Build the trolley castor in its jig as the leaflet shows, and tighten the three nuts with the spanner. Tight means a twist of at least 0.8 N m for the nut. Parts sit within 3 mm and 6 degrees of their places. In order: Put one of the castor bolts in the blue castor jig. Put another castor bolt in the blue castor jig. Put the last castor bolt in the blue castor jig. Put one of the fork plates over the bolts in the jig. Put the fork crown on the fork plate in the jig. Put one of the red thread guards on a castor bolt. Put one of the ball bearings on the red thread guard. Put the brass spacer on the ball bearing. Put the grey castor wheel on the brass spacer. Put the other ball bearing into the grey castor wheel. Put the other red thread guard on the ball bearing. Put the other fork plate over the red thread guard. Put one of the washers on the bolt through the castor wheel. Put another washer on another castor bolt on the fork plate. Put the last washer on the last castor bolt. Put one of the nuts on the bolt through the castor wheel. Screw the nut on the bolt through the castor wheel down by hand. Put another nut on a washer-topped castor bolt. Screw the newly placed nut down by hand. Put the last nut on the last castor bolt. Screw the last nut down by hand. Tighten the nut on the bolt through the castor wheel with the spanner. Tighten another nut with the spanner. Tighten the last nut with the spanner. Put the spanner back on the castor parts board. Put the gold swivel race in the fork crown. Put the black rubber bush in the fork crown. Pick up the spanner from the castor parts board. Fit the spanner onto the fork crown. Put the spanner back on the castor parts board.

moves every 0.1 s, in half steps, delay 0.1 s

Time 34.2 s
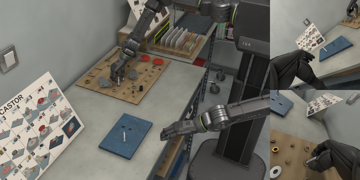C537 R477722563500600500416500446020t512523605i519556605m505556605r492534555l482533550e536623606 L537704441471596503595529490080t513510603i518411604m503410605r489410602l476412586e642646443

hold
Rt500505500i501495500m500495500
hold
Rt500505500i500495500m500495500
Rt500505500i500495500m500495500
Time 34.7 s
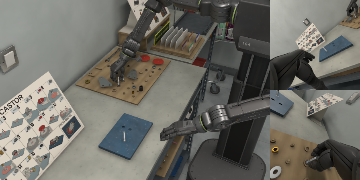C537 R477722563500600500416500446013t512527605i520553605m505552605r492534555l482533550e536623606 L537705441471596503595529490080t513510603i518411604m503410605r489410602l476412586e642646443

Rt500505500i500495500m500495500
Rt500505500i500495500m500494500
Rt500505500i500494500m500494500
Rt500502499i499497500m500499499
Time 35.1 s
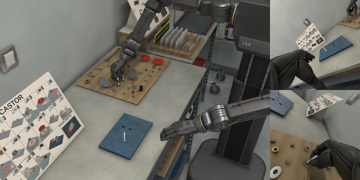C537 R477722563500600500416500446002t513532605i520547606m505546606r492534555l482533550e536623606 L537705441471596503595529490080t513510603i518411604m503410605r489410602l476412586e642646443

Rt501504498i499498499m500500499r500500499l500500499
Rt501505498r500500498l500501498
Rt501507499i499497499m500496499
Rt501506499i499496499r500500498
